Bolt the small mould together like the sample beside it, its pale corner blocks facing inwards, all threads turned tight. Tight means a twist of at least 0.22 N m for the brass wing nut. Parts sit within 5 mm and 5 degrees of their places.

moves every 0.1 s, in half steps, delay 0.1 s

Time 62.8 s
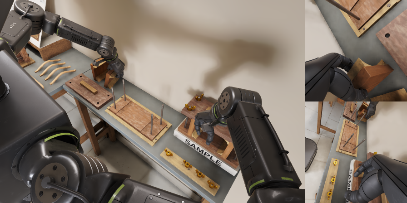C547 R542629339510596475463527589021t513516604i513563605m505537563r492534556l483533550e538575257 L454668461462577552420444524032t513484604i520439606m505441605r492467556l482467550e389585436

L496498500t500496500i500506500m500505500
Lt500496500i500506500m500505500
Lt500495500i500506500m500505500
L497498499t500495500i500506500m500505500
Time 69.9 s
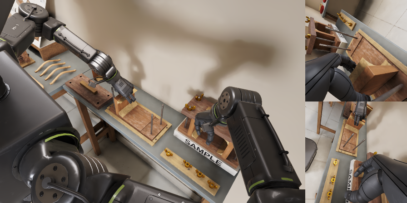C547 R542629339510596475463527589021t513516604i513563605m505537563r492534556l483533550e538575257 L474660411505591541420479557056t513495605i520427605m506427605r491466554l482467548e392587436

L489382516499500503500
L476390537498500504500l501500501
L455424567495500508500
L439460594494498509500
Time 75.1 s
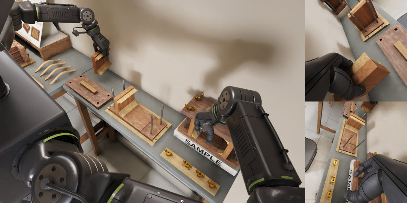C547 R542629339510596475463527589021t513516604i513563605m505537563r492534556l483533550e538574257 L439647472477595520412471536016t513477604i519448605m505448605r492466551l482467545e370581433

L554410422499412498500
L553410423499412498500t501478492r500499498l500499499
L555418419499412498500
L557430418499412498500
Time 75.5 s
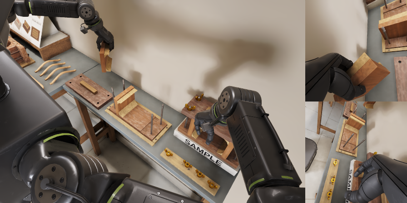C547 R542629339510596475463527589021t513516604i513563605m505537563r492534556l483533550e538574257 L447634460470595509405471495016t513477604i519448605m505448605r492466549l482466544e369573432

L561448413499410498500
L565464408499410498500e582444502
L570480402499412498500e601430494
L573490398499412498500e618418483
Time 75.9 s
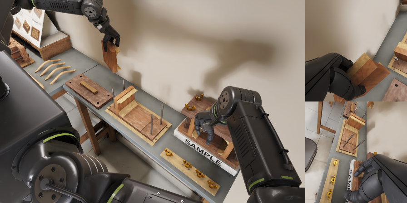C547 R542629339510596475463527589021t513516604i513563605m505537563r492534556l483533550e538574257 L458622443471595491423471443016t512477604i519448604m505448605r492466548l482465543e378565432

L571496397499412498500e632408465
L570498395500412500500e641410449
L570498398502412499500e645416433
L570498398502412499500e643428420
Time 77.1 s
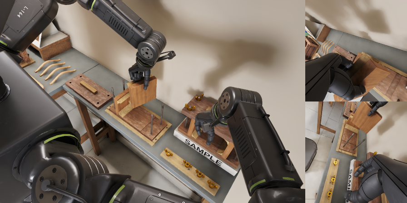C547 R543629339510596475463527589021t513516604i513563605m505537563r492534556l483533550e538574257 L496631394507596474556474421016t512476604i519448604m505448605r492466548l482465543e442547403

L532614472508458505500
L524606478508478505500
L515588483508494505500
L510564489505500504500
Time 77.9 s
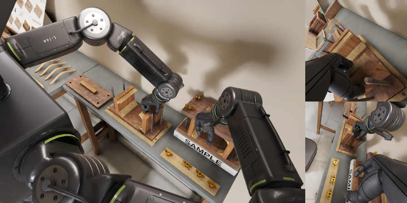C547 R543629339510596475463527589021t513516604i513563605m505537563r492534556l483533550e538574257 L504660388508598483578483439016t511477604i519448604m505448605r492465547l482465543e458572395

hold
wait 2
L497496502
L495496503
hold
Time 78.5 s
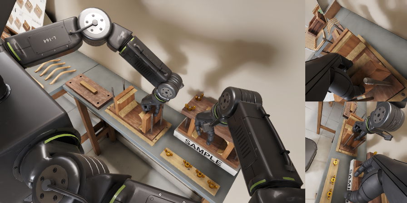C547 R543629339510596475463527589021t513516604i513563605m505537563r492534556l483533550e538574257 L505660388508598483577483439016t511477604i519448604m505448605r492465547l482465543e458572396

hold
Lt502478492i500509497r500499500
hold
hold
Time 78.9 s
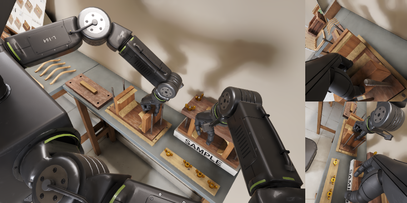C547 R543629339510596475463527589021t513516604i513563605m505537563r492534556l483533550e538574257 L504660388508598483577483439016t511477604i520448604m505448605r492464547l482465543e458572396

L494502502502498506500e512500478
L493506504503496512500e521500458
L496506505e521506463
L498506501e512508478
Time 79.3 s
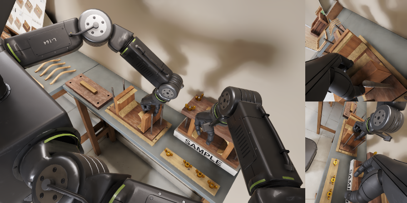C547 R543629339510596475463527589021t513516604i513563605m505537563r492534556l483533550e538574257 L504661389504599484579487440016t511476604i520448604m505448605r492464547l482465543e459572393

Le506508491
L499502498
L501500497t503478492
hold
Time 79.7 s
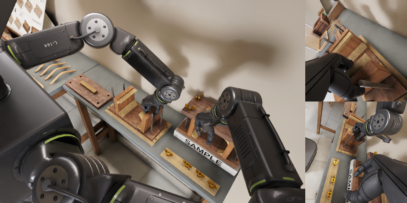C547 R543629339510596475463527589021t513516604i513563605m505537563r492534556l483533550e538574257 L504662389503599484579488440016t511477604i520448604m505448605r492464547l482465543e461572390

L497502499497500495500
L491502504492500491500
L487502509490500488500
L485502510490500488500e478494540
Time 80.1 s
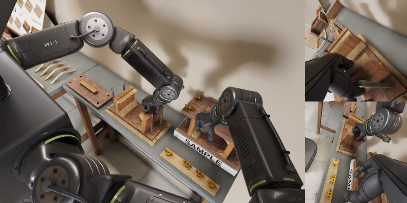C547 R543629339510596475463527589021t513516604i513563605m505537563r492534556l483533550e538574257 L504663389506598482579484440016t512477604i520448604m505448605r492464547l482465543e460572391

L487502509491500489500e478500540
L487500506493500493500e482506535
L491500504
hold
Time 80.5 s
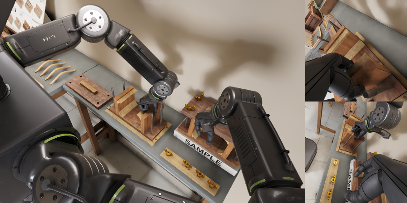C547 R543629339510596475463527589021t513516604i513563605m505537563r492534556l483533550e538574257 L502663390511597477578477441016t512477604i520448604m505448605r492464547l482465543e457571398

L496500500499500498500
hold
hold
Lt502483495i498507498m500509496
L498498501t501494499i499502500m500503499e497510507
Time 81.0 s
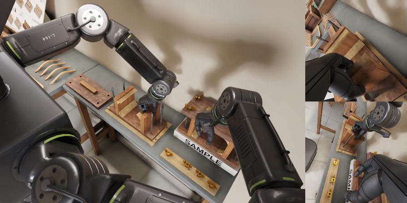C547 R543629339510596475463527589021t513516604i513563605m505537563r492534556l483533550e538574257 L502663390512596476577476441016t512477604i520448604m505448605r492464547l482465543e456571399

Lt500501500i500499500m500499500e497514509
Lt500501500i501499500m500499500
L496498500t500501500i501498500m500498500e496516512
L494498502t500502500i500498500m500498500e494514513
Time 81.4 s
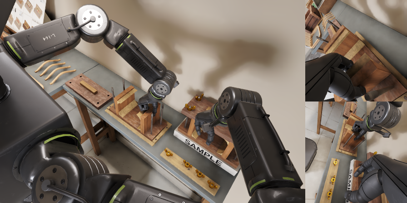C547 R543629339510596475463527589021t513516604i513563605m505537563r492534556l483533550e538574257 L502663390512596476577476441019t512479605i520447605m505447606r492464547l482465543e455572400

L492498503t500505500i500494500m500493500r500501501l500500501e494518516
L492498503t501509500i500488501m500488500r500500503l500501503e496516512
L493498504t501513500i500484501m500484500r500501503e494516513
L491496504t501511500i500487500m500487500r500503504l501501504e493508512
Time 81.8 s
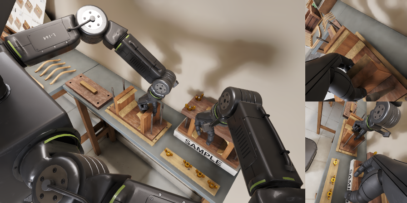C547 R543629339510596475463527589021t513516604i513563605m505537563r492534556l483533550e538574257 L502663391512596476577476441032t512484605i520440605m505439606r492464548l482466544e454574403

L491478504r500502503e491498513
L491454504r500501503l500501503e490470507
L492420503e490436495
L492394503500502500500t500497500i499503500m500503500r500500503l500500502e486408483
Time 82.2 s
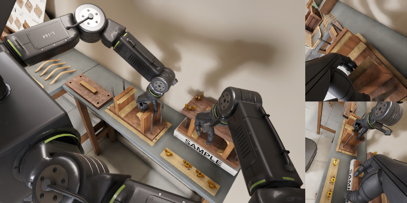C547 R543629339510596475463527589021t513516604i513563605m505537563r492534556l483533550e538574257 L501660391512596476577476441055t513494605i520427605m505427606r492467553l482467548e452573405

L484384513502508499500t500494500i499506500m500505500e472398487
L470390527502520499500t500496500m500505500e459400495
L444422550501542497500t500496500i500505500m500505500e439412516
L425456572502562496500t500496500i500504500m500505500e421430537
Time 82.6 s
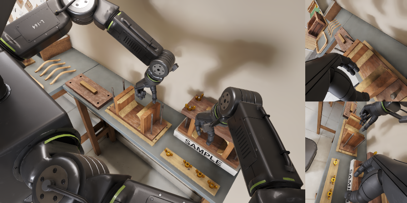C547 R543629339510596475463527589021t513516604i513563605m505537563r492534556l483533550e538574257 L499642393512596477574476438046t513490605i520432605m505431606r492467556l482467550e448556404

L410484589501574494500e404448555
L403494593501580494500t499500500i500501500e391462563
L401498594498580494500t500494499i500504500m500504499r500499499l500500499
L400500593498582494500t500498500i500501500m500501500r500499500l501500500e358506582
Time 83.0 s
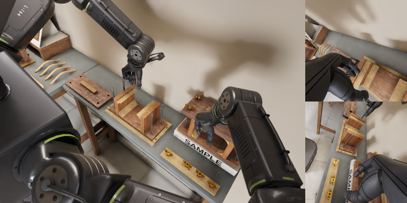C547 R543629339510596475463527589021t513516604i513563605m505537563r492534556l483533550e538574257 L485636407505596474544474414039t513487605i520436605m505436606r492467556l482467550e432545412

L401500590498580494500t500496500i500502500m500502500e334538590
R499500498 L401502590498582494500t500501500i500499500m500499500e316570588
R505514492503504501500 L402508587497580492500e308594571
R515532483506510501500 L401518583498578494500e313608549
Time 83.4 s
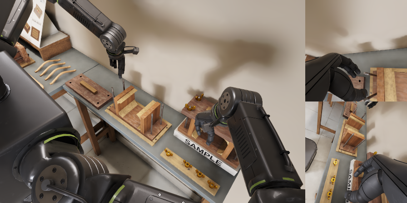C547 R543629339510596475463527589021t513516604i513563605m505537563r492534556l483533550e538574257 L468636423496596472497472404033t513484605i520438605m505438605r492466556l483467550e405549426

R530560469509516503500 L398536571506564494500m500499500e328616525
R543582456515520505500 L395554558515548493500e342620502
R553598449517524504500 L396572546520534490500e358618482
R555604445519526504500 L397582536521526489500e364610466
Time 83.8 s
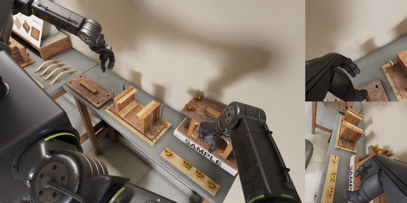C547 R547637335506598479470522593021t513516604i513563605m505537563r492534556l483533550e536579252 L451642436489597477458475413036t513485604i520437605m505436605r492466556l483467550e374568432

R554608446518526502500 L398590530521522489500e380588454
R550610449520526501500e487524480 L399594527523522488500e391568442
R539612458519526500500e491530487 L403594527522520486500e432538458
R528608470519526500500 L411588524520520487500e428526447
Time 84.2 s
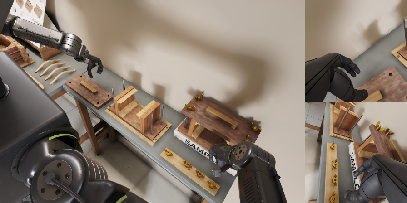C547 R556656326501599489484511598021t513516604i513563605m505537563r492534556l483533550e533585245 L434657442494599491444489418036t513485604i520437605m505436605r492466556l483467550e352585425

R516592480514520500500 L436574515512514490500e457518466
R506568491512514500500 L459560507506508494500e482518483
R502538496506508498500 L482536502e502506499
hold
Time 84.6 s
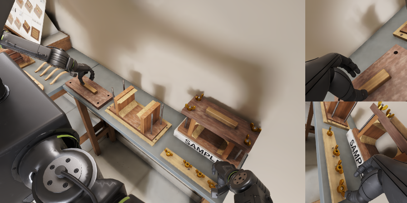C547 R560672323500600499496501600021t513516604i513563605m505537563r492534556l483533550e533589246 L422670446500600500436500423036t513485604i520437605m505436605r492466556l483467550e343589419

hold
L499498498502500499500
hold
R497498499
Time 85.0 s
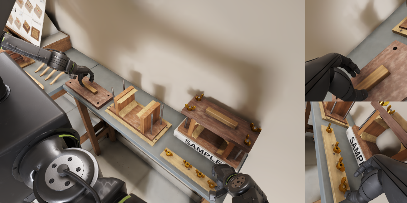C547 R560675323500600500498500600021t513516604i513563605m505537563r492534556l483533550e533590246 L422673446500600500436500423036t513485604i520437605m505436605r492466556l483467550e343589419

hold
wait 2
L499500498
Le503500501
hold
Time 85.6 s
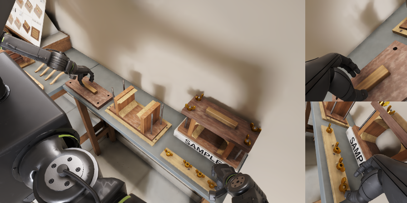C547 R560675323500600500498500600021t513516604i513563605m505537563r492534556l483533550e533590246 L422673446500600500436500423036t513485604i520437605m505436605r492466556l483467550e343589419

hold
L499500498
hold
hold
R498518501500502500500 L502516499
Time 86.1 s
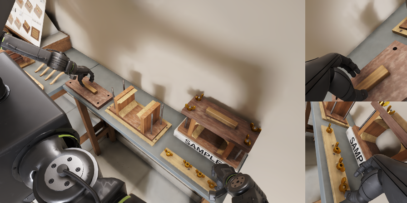C547 R560675323500600500498500600021t513516604i513563605m505537563r492534556l483533550e533590246 L422673446500600500436500423036t513485604i520437605m505436605r492466556l483467550e343589419

R498536501501504502500t500503500i500498500 L502532499499500503500t500497500i500503500m500503500
R500548500t500505500i500495500 L502542499t500495500i500505500m500505500e529506519
R502546499t500505500 L501540497t500495500m500505500e520512513
R499532498t500505500i500495500 L499528498t500496500i500505500m500505500
